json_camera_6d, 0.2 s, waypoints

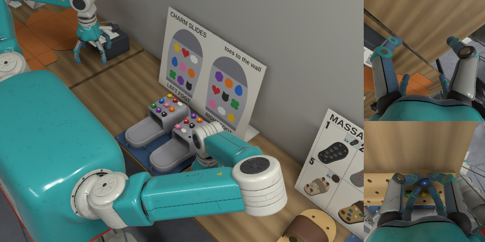R 70 188 1255, 0 69 72, -100 -4 4, 27, tips 0 -20 123, 20 0 123, 0 20 123, -19 0 123. L -303 -233 1485, 0 69 73, 67 54 -51, 109, tips 0 61 123, 61 0 123, 0 -61 123, -61 0 123. Base. Camera 1075, -1 -69 -73
{"right": {"position": [0.070, 0.188, 1.255], "rotation": [-0.061, 0.723, -0.688, -0.998, -0.041, 0.045], "gripper": 0.027, "thumb": [0.000, -0.020, 0.123], "index": [0.020, 0.000, 0.123], "middle": [0.000, 0.020, 0.123], "ring": [-0.019, 0.000, 0.123]}, "left": {"position": [-0.303, -0.233, 1.485], "rotation": [0.746, -0.485, 0.456, 0.666, 0.540, -0.514], "gripper": 0.109, "thumb": [0.000, 0.061, 0.123], "index": [0.061, 0.000, 0.123], "middle": [0.000, -0.061, 0.123], "ring": [-0.061, 0.000, 0.123]}, "base": [0.000, 0.000, 0.000]}

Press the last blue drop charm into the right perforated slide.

{"right": {"position": [0.070, 0.190, 1.257], "rotation": [-0.061, 0.723, -0.688, -0.998, -0.041, 0.045], "gripper": 0.026, "thumb": [0.000, -0.019, 0.122], "index": [0.020, 0.000, 0.123], "middle": [0.000, 0.020, 0.123], "ring": [-0.019, 0.000, 0.123]}, "left": {"position": [-0.303, -0.233, 1.485], "rotation": [0.746, -0.485, 0.456, 0.666, 0.540, -0.514], "gripper": 0.108, "thumb": [0.000, 0.061, 0.123], "index": [0.061, 0.000, 0.123], "middle": [0.000, -0.061, 0.123], "ring": [-0.061, 0.000, 0.123]}, "base": [0.000, 0.000, 0.000]}
